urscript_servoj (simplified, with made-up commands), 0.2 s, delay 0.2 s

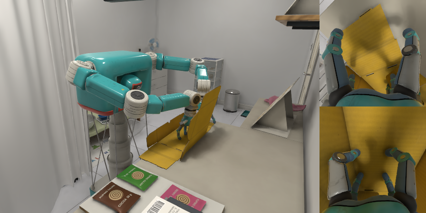R joints 75 10 -66 66 -110 89 113, 477 20 815, 0 0 -100, -71 71 0, 75, tips 0 -45 123, 44 0 123, 0 44 123, -44 0 123. L joints 75 52 -79 100 -96 79 78, 462 210 836, 0 2 -100, 97 25 0, 126, tips 0 81 118, 81 0 119, 0 -81 118, -79 0 119. Torso joints 408. Base. Camera 857 -855 1327, -51 79 -34, 84 55 2
right: servoj([1.3034, 0.1741, -1.1587, 1.1570, -1.9258, 1.5587, 1.9655])
right: rq_move(103)
right: set_thumb([0.000, -0.045, 0.123])
right: set_index([0.044, 0.000, 0.123])
right: set_middle([0.000, 0.044, 0.123])
right: set_ring([-0.044, 0.000, 0.123])
left: servoj([1.3107, 0.9048, -1.3806, 1.7431, -1.6777, 1.3787, 1.3596])
left: rq_move(0)
left: set_thumb([0.000, 0.081, 0.118])
left: set_index([0.081, 0.000, 0.119])
left: set_middle([0.000, -0.081, 0.118])
left: set_ring([-0.079, 0.000, 0.119])
set_torso([0.408])
set_base([0.000, 0.000, 0.0000])

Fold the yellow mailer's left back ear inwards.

right: servoj([1.2905, 0.1704, -1.1685, 1.1458, -1.9349, 1.5423, 1.9608])
right: set_index([0.037, 0.000, 0.124])
right: set_ring([-0.044, 0.000, 0.124])
left: servoj([1.3656, 0.7012, -1.3893, 1.5936, -1.6532, 1.4820, 1.7602])
left: set_thumb([0.000, 0.082, 0.118])
left: set_ring([-0.083, 0.000, 0.117])
set_base([0.000, 0.000, 0.0001])
